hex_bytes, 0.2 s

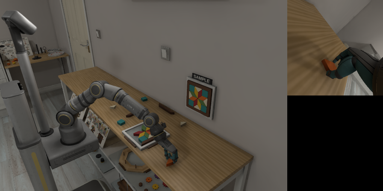R 94 741 788, 2 100 -2, 69 -3 -72, 19, tips 13 17 105, 13 60 105, 5 37 63. Base. Camera 764, -2 44 90, 100 5 0

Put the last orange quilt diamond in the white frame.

7FF7FF80B800800800D9480182B8008017D9800800800800800800800
